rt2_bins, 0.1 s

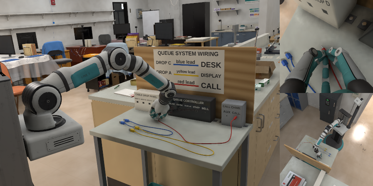R 745 221 876, 3 60 -80, -3 -80 -60, 6, tips 0 -10 145, 11 -5 145, 9 7 145, -9 7 145, -11 -5 145. Base. Camera -148 -998 1467, 52 81 -28, 82 -56 -7

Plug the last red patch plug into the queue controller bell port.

0 128 128 133 128 128 128 255 128 128 128 128 128 128 128 128 128 128 128 128 128 128 128 128 128 128
